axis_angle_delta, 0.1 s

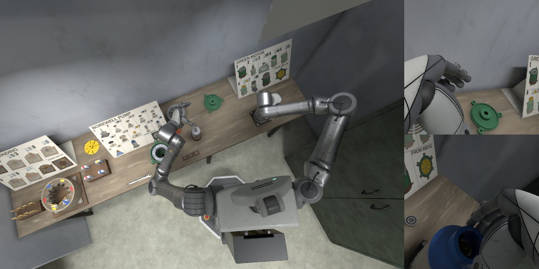R 615 -235 220, 0 0 -100, 38 -93 0, 66, tips 12 10 134, 26 92 136, 7 92 135, -11 44 71. L 555 241 291, 19 -74 -64, -97 -26 1, 104, tips 8 15 130, 25 -117 132, 7 -117 133, -12 -118 128. Base. Camera 97 202 1436, 28 -1 -96, -7 -100 -1

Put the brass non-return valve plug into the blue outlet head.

right position: 0.0 -0.1 0.1; rotation: 0.56 -0.82 0.12 0.1; gripper: 6.5; thumb: 0.0 -0.1 0.0; index: 0.0 0.0 -0.1; middle: 0.0 0.0 0.1; ring: 0.0 0.0 0.0
left position: 0.0 0.0 0.0; thumb: 0.0 0.0 -0.1; index: 0.0 0.0 0.0; ring: 0.0 0.1 0.0
base: 0.0 0.0 0.0
